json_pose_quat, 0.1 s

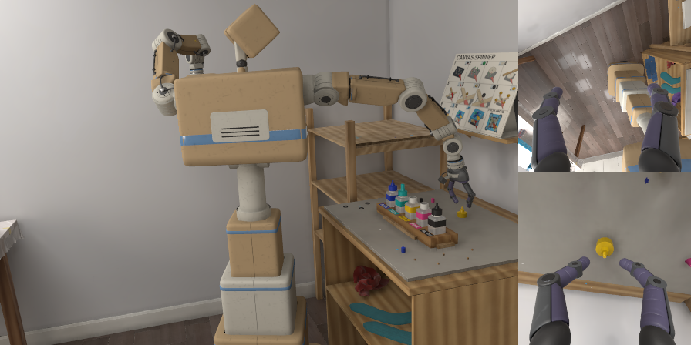R 162 -774 71, 12 -20 -97, 87 50 0, 45, tips 0 -31 146, 0 31 147. L 455 280 450, 0 0 -100, 0 -100 0, 126, tips 0 75 146, 0 -74 147. Base. Camera -1634 -292 679, 96 15 -24, 14 -99 -8
{"right": {"position": [0.162, -0.774, 0.071], "rotation": [0.099, 0.497, 0.860, -0.056], "gripper": 0.045, "thumb": [0.000, -0.031, 0.146], "index": [0.000, 0.031, 0.147]}, "left": {"position": [0.455, 0.280, 0.450], "rotation": [0.001, -1.000, 0.000, 0.001], "gripper": 0.126, "thumb": [0.000, 0.075, 0.146], "index": [0.000, -0.074, 0.147]}, "base": [0.000, 0.000, 0.000]}

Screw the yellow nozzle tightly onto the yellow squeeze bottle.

{"right": {"position": [0.162, -0.774, 0.053]}}
